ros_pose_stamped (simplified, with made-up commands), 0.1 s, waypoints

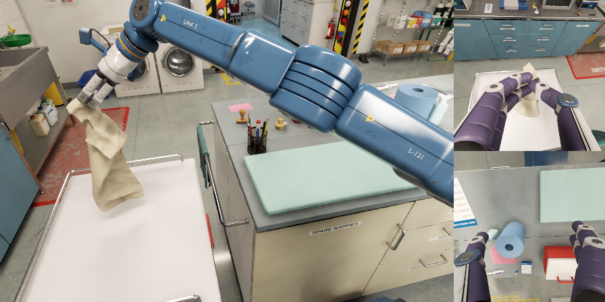R 547 -225 422, 0 0 -100, 0 100 0, 126, tips 0 -75 146, 12 74 147, -12 74 147. L 447 870 436, 15 74 -66, 99 -16 5, 0, tips 0 7 146, 12 -3 146, -12 -3 148. Camera -136 678 676, 79 -15 -59, -21 -98 -3
right_pose: {position: {x: 0.5466, y: -0.2252, z: 0.4220}, orientation: {x: 0.000, y: -1.000, z: 0.000, w: 0.002}}
right_gripper: {position: 0.1261}
right_thumb: {thumb_x: 0.0000, thumb_y: -0.0749, thumb_z: 0.1456}
right_index: {index_x: 0.0115, index_y: 0.0736, index_z: 0.1467}
right_middle: {middle_x: -0.0115, middle_y: 0.0736, middle_z: 0.1467}
left_pose: {position: {x: 0.4468, y: 0.8697, z: 0.4361}, orientation: {x: -0.687, y: -0.598, z: -0.328, w: 0.252}}
left_gripper: {position: 0.0000}
left_thumb: {thumb_x: 0.0000, thumb_y: 0.0067, thumb_z: 0.1457}
left_index: {index_x: 0.0115, index_y: -0.0032, index_z: 0.1464}
left_middle: {middle_x: -0.0115, middle_y: -0.0028, middle_z: 0.1477}

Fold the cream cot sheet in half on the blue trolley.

right_pose: {position: {x: 0.5468, y: -0.2246, z: 0.4228}, orientation: {x: 0.000, y: -1.000, z: 0.000, w: 0.001}}
left_pose: {position: {x: 0.4496, y: 0.8688, z: 0.4469}, orientation: {x: -0.686, y: -0.597, z: -0.332, w: 0.249}}
left_thumb: {thumb_x: 0.0000, thumb_y: -0.0111, thumb_z: 0.1364}
left_index: {index_x: 0.0115, index_y: 0.0089, index_z: 0.1405}
left_middle: {middle_x: -0.0115, middle_y: 0.0128, middle_z: 0.1399}
